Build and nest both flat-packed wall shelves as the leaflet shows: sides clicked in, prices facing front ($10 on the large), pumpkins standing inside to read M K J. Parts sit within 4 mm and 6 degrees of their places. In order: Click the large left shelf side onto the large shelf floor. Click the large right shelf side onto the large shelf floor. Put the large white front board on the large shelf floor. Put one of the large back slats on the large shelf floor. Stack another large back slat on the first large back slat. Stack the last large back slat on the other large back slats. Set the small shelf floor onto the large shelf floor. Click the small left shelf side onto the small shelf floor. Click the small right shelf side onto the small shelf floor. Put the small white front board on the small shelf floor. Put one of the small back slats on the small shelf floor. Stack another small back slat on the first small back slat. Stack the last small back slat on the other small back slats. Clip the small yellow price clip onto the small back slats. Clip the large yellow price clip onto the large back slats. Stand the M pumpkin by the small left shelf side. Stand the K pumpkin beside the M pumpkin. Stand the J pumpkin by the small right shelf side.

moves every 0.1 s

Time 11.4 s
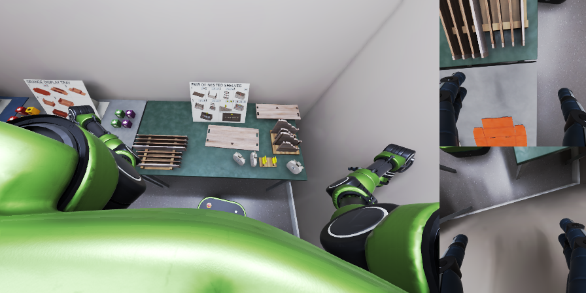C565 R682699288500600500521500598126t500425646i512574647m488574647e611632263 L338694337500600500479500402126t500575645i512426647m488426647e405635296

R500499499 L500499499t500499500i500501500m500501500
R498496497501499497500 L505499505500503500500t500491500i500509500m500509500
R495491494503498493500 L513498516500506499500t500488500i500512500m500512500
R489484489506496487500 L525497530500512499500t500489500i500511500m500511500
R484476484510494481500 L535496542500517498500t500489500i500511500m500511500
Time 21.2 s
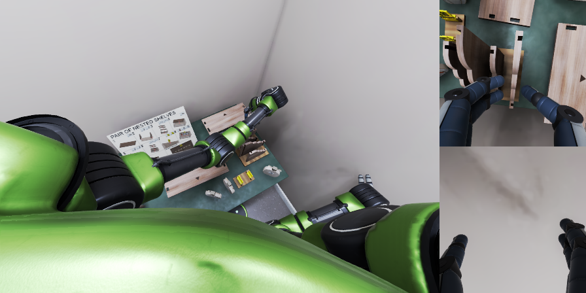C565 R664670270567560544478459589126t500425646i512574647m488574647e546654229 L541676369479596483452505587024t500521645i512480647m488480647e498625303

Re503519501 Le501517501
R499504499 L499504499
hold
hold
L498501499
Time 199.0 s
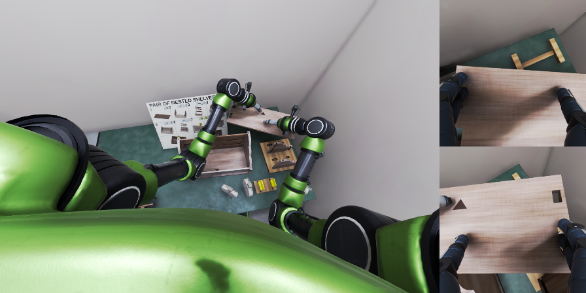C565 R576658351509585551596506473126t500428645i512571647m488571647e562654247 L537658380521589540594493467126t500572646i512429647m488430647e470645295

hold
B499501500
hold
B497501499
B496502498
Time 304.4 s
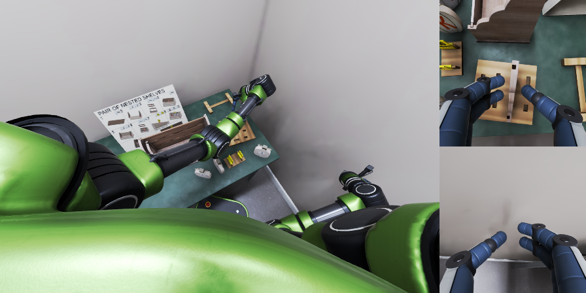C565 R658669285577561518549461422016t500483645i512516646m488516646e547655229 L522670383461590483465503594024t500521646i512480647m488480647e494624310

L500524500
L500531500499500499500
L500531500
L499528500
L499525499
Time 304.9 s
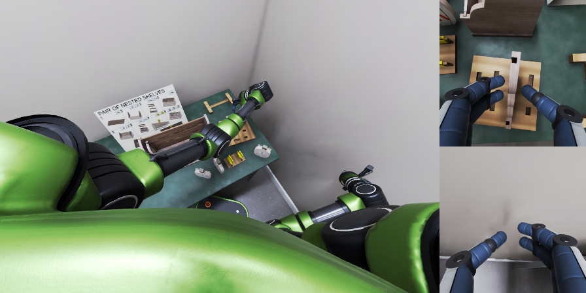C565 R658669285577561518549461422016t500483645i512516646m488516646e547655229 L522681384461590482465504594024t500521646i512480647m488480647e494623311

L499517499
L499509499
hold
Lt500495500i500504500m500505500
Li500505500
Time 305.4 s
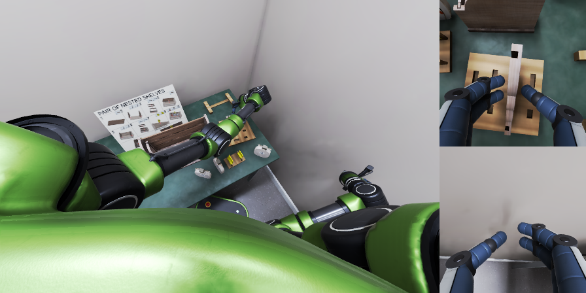C565 R658669285577561518549461422016t500483645i512516646m488516646e547655229 L522685384462591482465504594022t500520646i512481647m488481647e494622311

Lt500495500i500505500m500506500
Lt500494500i500505500m500506500
Lt500495500i500505500m500506500
Lt500494500i500505500m500506500
Lt500498499i500501499m500502499
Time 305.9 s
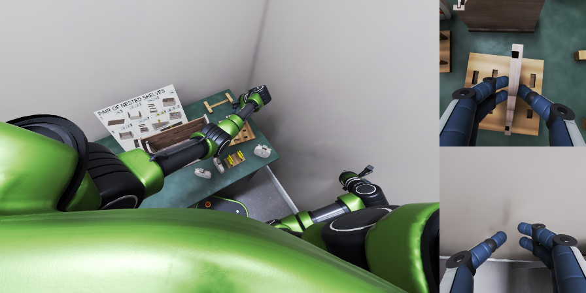C565 R658669285577561518549461422016t500483645i512516646m488516646e547655229 L522685384462591482465504594009t500513646i512487647m488488648e494622311

Lt500486494i500510496m500511495
Lt500475486i500519491m500520490
Lt500467478i500526486m500527485
Lt500469479
Lt500470480m500527485
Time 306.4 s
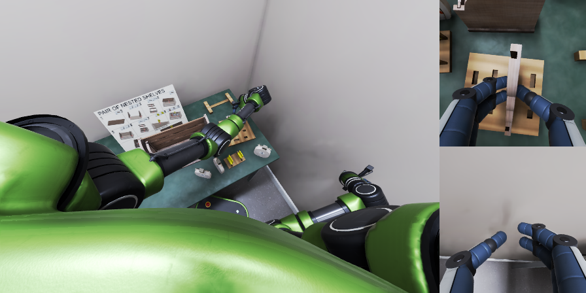C565 R658669285577561518549461422016t500483645i512516646m488516646e547655229 L522686384462591482465504594005t500511644i512488646m488488647e494622311

Lt500470481
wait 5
L499498500
hold
hold
hold
L499486499
L498472499501500499500
L497459501505495494500
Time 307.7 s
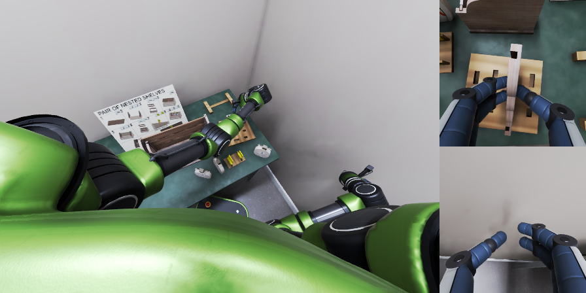C565 R658669285577561518549461422016t500483645i512516646m488516646e547655229 L522682384462591482465504594005t500511644i512488646m488488647e494623311

R499499499 L494453502509490488500
L491455504513484482500
L489460504516480477500
L489466504517478475500
L489471504518477474500
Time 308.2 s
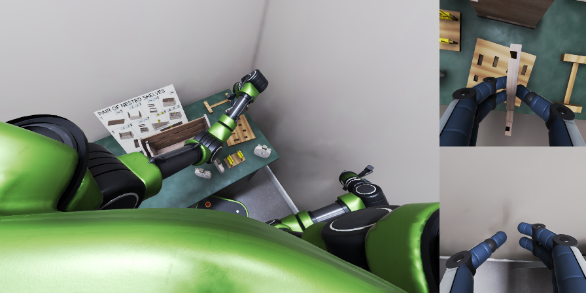C565 R658669285577561518549461422016t500483645i512516646m488516646e547655229 L520666386488599494447499585005t500511644i512488646m488488647e486631307

L490476503517477473500
L491481504517476472500
L492484505516475472500
L494487506516475472500
L495489507515475472500
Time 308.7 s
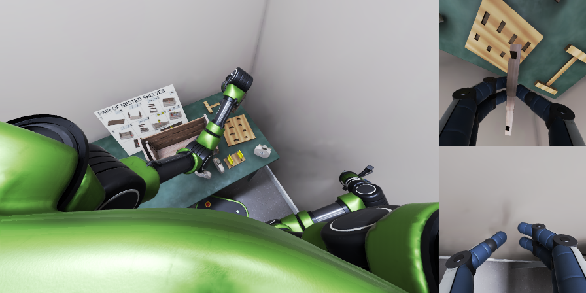C565 R658669285577561518549461422016t500483645i512516646m488516646e547655229 L519658389524595520423507563005t500511644i512488646m488488647e476640300

L496490507514474471500
L497490508512473470500
L498490508511473470500t500471482i500526486m500528485
L497489509510472469500
L496489509510472469500
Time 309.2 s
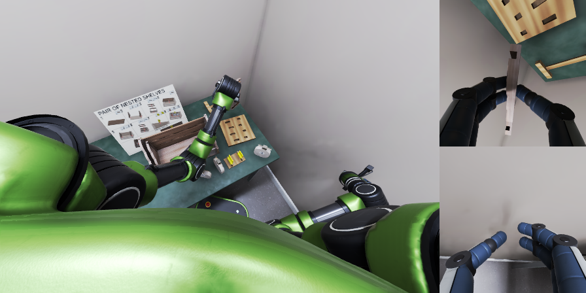C565 R658669285577561518549461422016t500483645i512516646m488516646e547655229 L518654393546574548412533535005t500511644i512488646m488488647e469646293

L495488508509472469500
L493488506507471468500
L492487505506471468500
L490487504504470467500
L489487503503470467500
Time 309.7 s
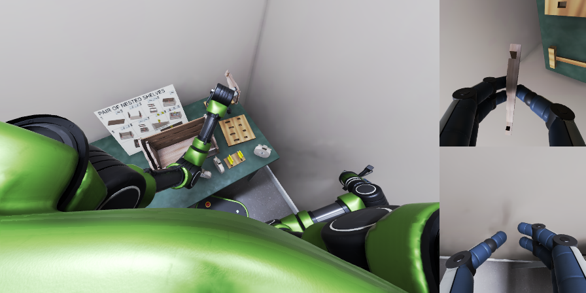C565 R658669285577561518549461422016t500483645i512516646m488516646e547655229 L516649397548547574426567506005t500511644i512488646m488488647e465649286

L487487501502469467500
L485487499501469467500
L484487496500468467500
L483488493498468467500
L482489490497468467500
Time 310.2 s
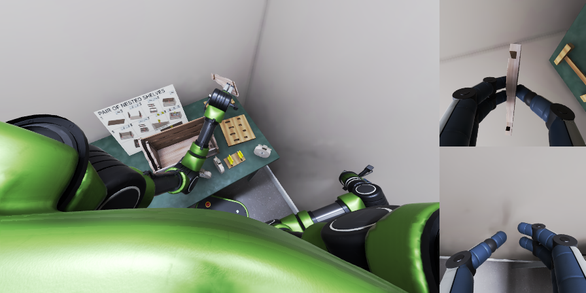C565 R658669285577561518549461422016t500483645i512516646m488516646e547655229 L510643397528528592467593482005t500511644i512488646m488488647e463651282

L482490488495468467500
L482491485494469468500
L481493481493469468500
L481494477492468469500
L481494473490468469500
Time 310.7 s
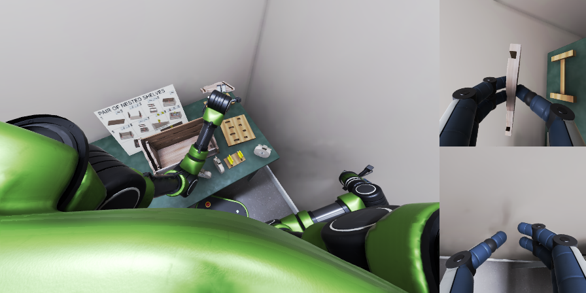C565 R658669285577561518549461422016t500483645i512516646m488516646e547655229 L503640391498530596521594471005t500511644i512488646m488488647e462652279

L482495469489468469500
L483496465488469470500
L483497462487469470500
L483497458486470471500
L482499455485470471500
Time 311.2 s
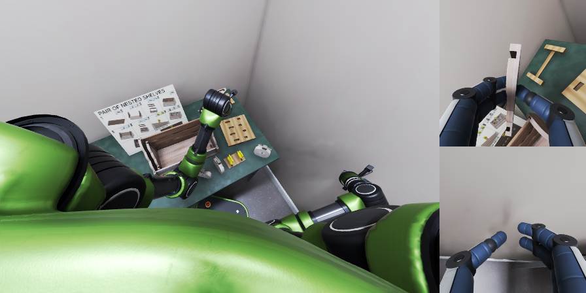C565 R658669285577561518549461422016t500483645i512516646m488516646e547655230 L495639377476551583568570477005t500511644i512488646m488488647e461652278

L480501452484471472500
L478504451483471472500
L473510453483472471500
L468518456484472471500
L460530465487472470500
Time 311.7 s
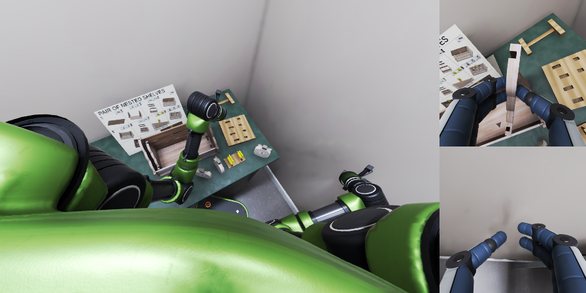C565 R658669285577561518549461422016t500483645i512516646m488516646e547655230 L486642358474578557594533498005t500511644i512488646m488488647e456654272

L455540474490472470500
L451548482494473472500t500472483i500527485m500528484
L451550487498474475500
L456545491500477479500
L464536493502481484500
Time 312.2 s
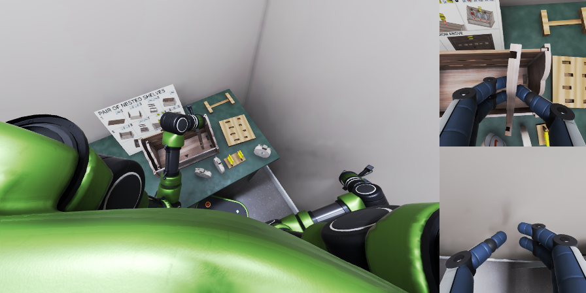C565 R658669285577561518549461422016t500483645i512516646m488516646e548655230 L468661350488590542595497532005t500511644i512488646m488489647e447655248

L477523496502487490500
hold
hold
hold
L499500499
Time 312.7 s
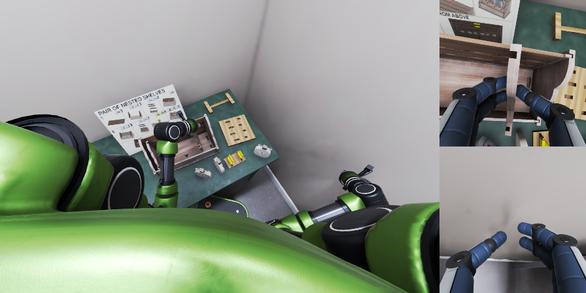C565 R658669285577561518549461422016t500483645i512516646m488516646e548655230 L463667350491590543590489542005t500511644i512488646m488489647e448654240

hold
hold
hold
L500500499
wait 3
L509500505499499500500
L518501511498498501500
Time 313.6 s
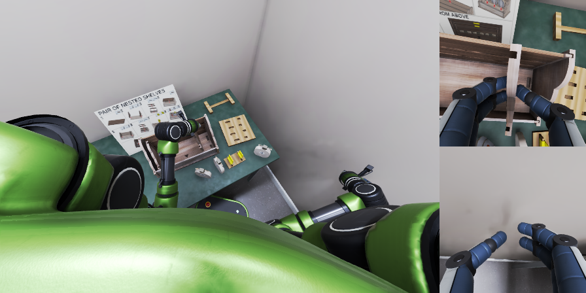C565 R658669285577561518549461422016t500483645i512516646m488516646e548655230 L464667351491590542590489543005t500511644i512488646m488489647e448654240

L525506516498497502500
L527512516
L526521514
L523528511500499500500
L518531507
